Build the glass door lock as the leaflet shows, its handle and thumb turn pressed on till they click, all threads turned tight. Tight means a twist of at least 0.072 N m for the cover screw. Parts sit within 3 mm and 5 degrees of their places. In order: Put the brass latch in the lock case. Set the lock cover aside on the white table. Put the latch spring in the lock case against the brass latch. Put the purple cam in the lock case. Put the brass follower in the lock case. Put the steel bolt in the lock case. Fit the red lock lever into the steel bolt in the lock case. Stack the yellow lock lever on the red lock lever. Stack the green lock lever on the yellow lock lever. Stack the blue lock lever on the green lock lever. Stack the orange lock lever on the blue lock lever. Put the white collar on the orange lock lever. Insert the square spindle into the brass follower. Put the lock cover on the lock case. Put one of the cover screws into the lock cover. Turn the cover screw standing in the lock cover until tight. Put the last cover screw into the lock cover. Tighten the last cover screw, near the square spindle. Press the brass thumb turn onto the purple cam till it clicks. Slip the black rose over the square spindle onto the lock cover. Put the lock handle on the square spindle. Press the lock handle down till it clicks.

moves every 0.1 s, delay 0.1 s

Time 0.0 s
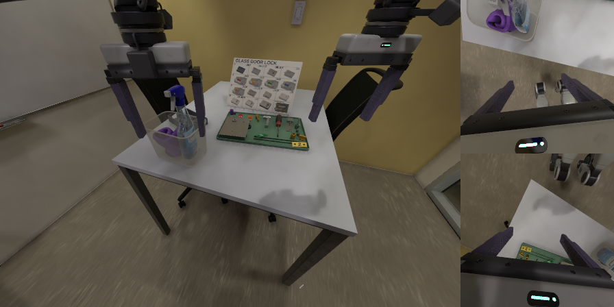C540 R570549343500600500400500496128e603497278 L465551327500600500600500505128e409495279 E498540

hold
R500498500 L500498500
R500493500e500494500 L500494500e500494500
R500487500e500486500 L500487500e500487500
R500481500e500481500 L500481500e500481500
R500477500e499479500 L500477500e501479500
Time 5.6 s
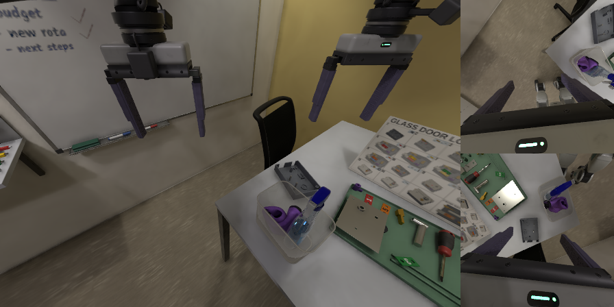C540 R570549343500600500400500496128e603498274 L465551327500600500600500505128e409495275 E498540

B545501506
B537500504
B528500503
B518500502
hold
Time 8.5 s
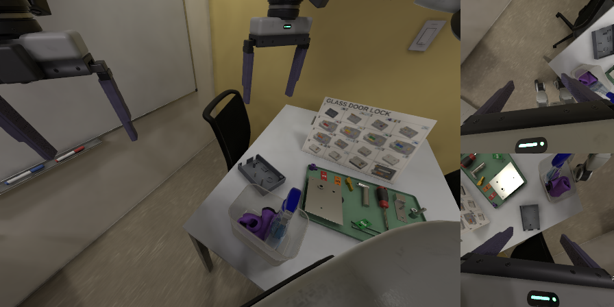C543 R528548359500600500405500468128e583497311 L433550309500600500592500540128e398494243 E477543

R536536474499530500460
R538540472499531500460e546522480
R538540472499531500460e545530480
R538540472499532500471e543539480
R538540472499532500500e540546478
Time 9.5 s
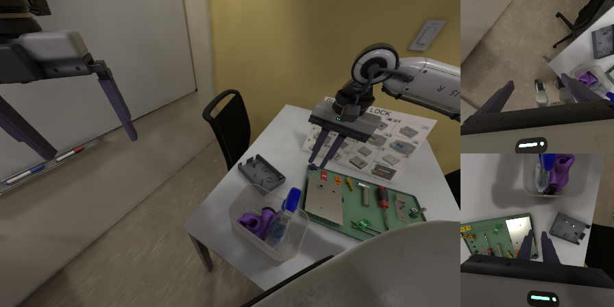C543 R567588331499600500431499572022e626536286 L433550309500600500592500540128e398494243 E477543

R538540473500532499500e515532446
R539540472499531500500e511523442
R538539472499531500500e506517443
R538539473500532499500e501515444
R537539473500531499500e496516446
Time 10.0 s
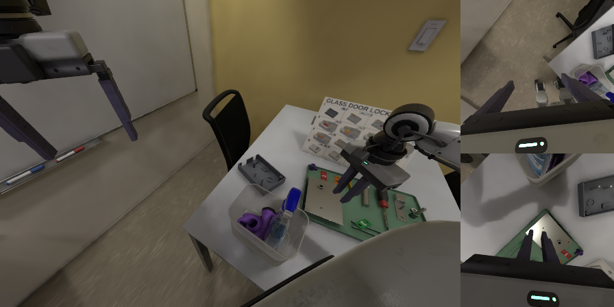C543 R588610316499600500484500599022e633553256 L433550309500600500592500540128e398494243 E477543

R537539473500530500500e492513449
R535539475500528500500e490510455
R527536481500522499500e493503469
R518532487500515499500e498494484
R509523493500508500500e502488495
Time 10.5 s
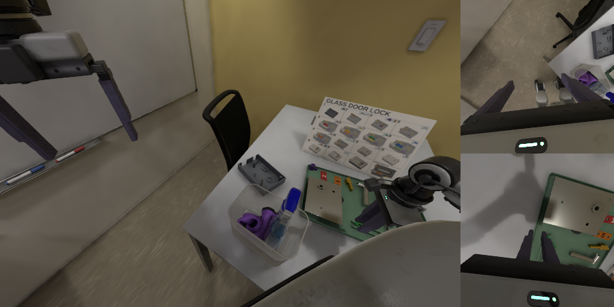C543 R607631303500600500536500593022e630559231 L433550309500600500592500540128e398494243 E477543

R503514498500503500500e503491501
R500506500e502495503
hold
R500500500
hold
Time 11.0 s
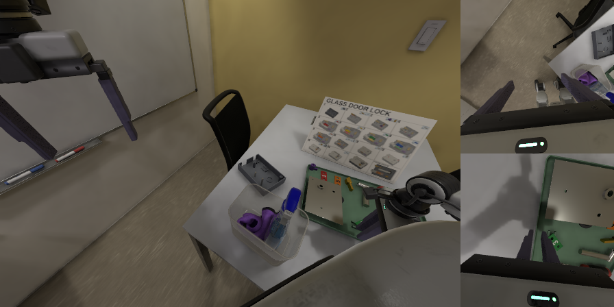C543 R609638301500600500543500590022e631555231 L433550309500600500592500540128e398494243 E477543

hold
R499503499
R498506497e502493500
R499509497500499500500e503490503
R499511497e502494503
R499512499e502497503
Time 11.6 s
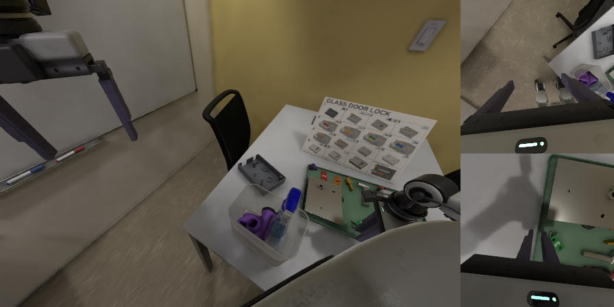C543 R609641300500600500542500591022e631553231 L433550309500600500592500540128e398494243 E477543

R500512500e501500503
R500509500
R500506500
R500503500
hold
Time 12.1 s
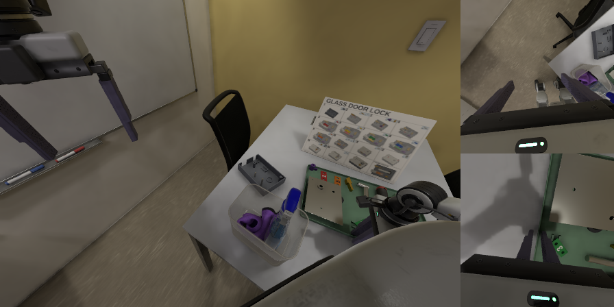C543 R609647300500600500542500591022e632553233 L433550309500600500592500540128e398494243 E477543

hold
R500500500500500500478
hold
hold
hold
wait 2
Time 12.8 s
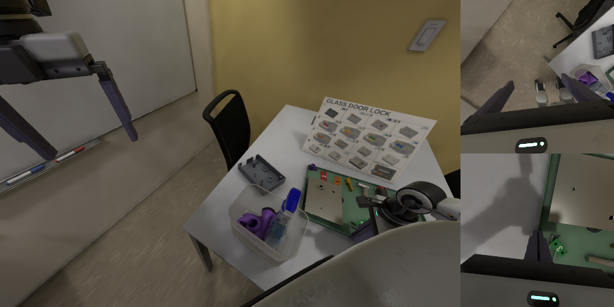C543 R609647300500600500542500591003e632553233 L433550309500600500592500540128e398494243 E477543

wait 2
R497500500500500500500
R494500500500502500500
R489500501500504500500
R487500503500505500500
R485500504500506500500
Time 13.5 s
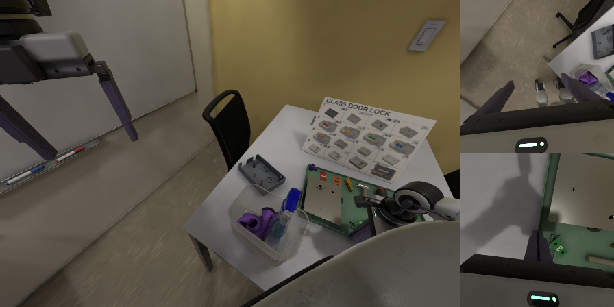C543 R607647300500600500545500589003e632553234 L433550309500600500592500540128e397494243 E477543

R485500504500506500500
R485500503500507500500e500507507
R486500503500506500500
R490500503500505501500
R493500502500504501500
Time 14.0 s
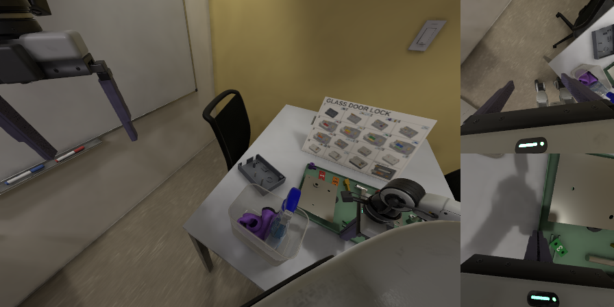C543 R599646302501600500554500584003e632555239 L433550309500600500592500540128e398494243 E477543

hold
hold
hold
R500500500500502500513
hold
hold
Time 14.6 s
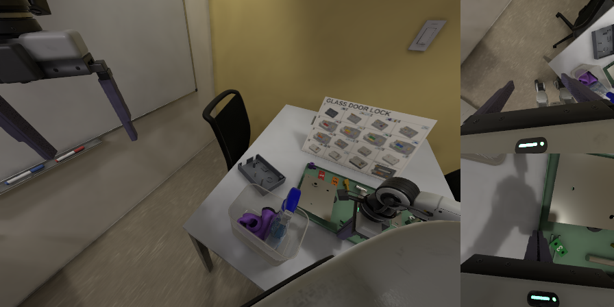C543 R597646302500600500555500583003e632555240 L433550309500600500592500540128e398494243 E477543

R500500500
R500497500
R500493500
R501486502500501500500
R503480505500504500500e500500495
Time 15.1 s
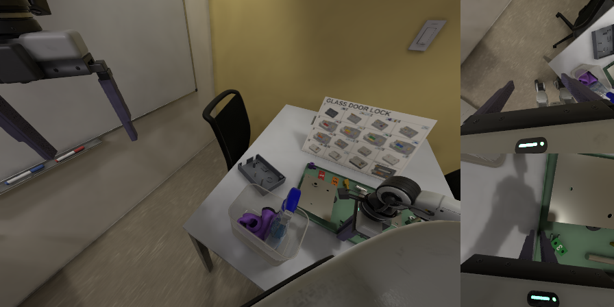C543 R597645302500600500557500582016e632555240 L433550309500600500592500540128e398494243 E477543

R509479513500510500503e499504501
R516484525500519500500
R524490537500528500500
R529495545500535500500e501504533
R531497549500538500500
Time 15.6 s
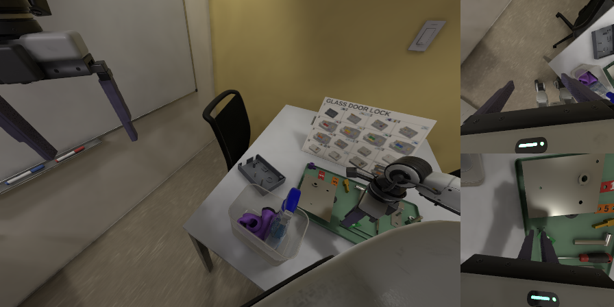C543 R604636313500600500577500564019e633556244 L433550309500600500592500540128e398494243 E477543

R532498550500538500500e501486544
R533498550500538500500e501469547
R533498549500538499500e496465551
R529500545501535499500e492472547
R524504537501528499500e490480540
